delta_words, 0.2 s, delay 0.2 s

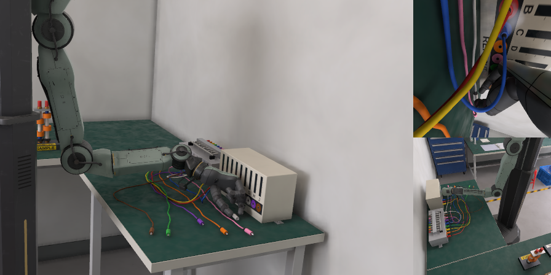R 142 639 1514, 35 53 -78, 92 -5 38, 6, tips 20 38 148, 21 74 150, 8 53 89, -13 48 80. Base. Camera 663, 2 26 97, 100 -8 0

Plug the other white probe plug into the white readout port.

R down 10 tipaway 0 close 1t500500500i500500500m500500500r500500500 B500500500
